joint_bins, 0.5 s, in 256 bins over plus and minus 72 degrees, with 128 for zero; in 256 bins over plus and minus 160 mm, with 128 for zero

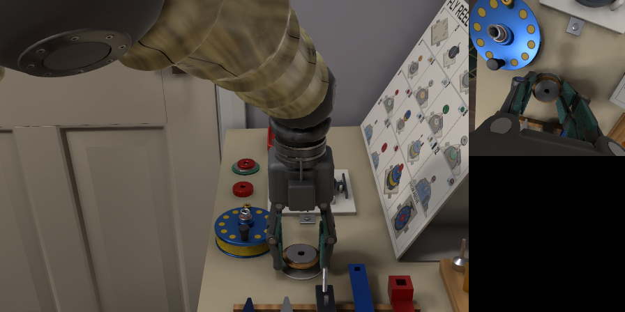R joints 119 25 47 102 -67 -58 -13, 742 -71 31, 0 0 -100, 96 -30 0, 49. Torso joints 565. Camera 522 -711 548, 18 86 -48, 97 -24 -6

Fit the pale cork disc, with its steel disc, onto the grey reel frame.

134 129 132 127 134 120 125 95 128
